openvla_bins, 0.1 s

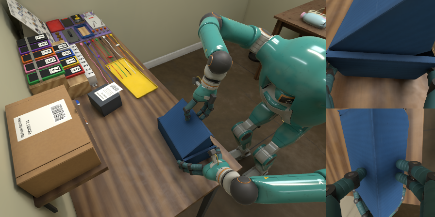R 120 30 772, -24 74 63, 86 -14 49, 46, tips 0 -31 145, 12 32 146, -12 31 146. L 134 182 761, -36 -18 91, 89 -34 29, 126, tips 0 79 143, 12 -80 143, -12 -77 145. Base. Camera 739, -2 -66 -75

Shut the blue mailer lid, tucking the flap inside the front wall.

127 131 130 123 119 137 77 128 128 128 128 128 129 128 128 128 128 128 128 128 128 128 253 128 128 128 128 128 128 128 128 128 128 128 128
